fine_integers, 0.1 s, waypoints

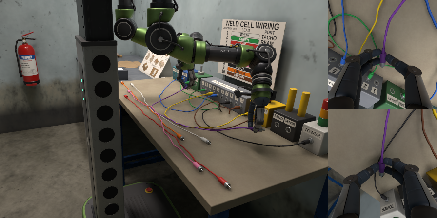R 336 -417 77, -1 0 -100, 53 85 0, 8, tips 0 -14 144, 12 10 146, -12 10 146. L 356 110 77, 6 -13 -99, -45 88 -14, 8, tips 0 14 144, 12 -11 146, -12 -11 145. Base. Camera -262 -988 436, 38 85 -37, 92 -40 2
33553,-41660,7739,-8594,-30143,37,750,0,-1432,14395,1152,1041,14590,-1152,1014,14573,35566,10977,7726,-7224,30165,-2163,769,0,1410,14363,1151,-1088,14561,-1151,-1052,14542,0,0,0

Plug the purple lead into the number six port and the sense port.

36772,-41872,7963,-5273,-30972,6,0,0,567,13500,1151,-567,13882,-1152,-491,13868,38194,5677,7967,-4327,30914,-1775,38,0,-1090,13163,1152,1110,13465,-1151,848,13642,36,5,-4
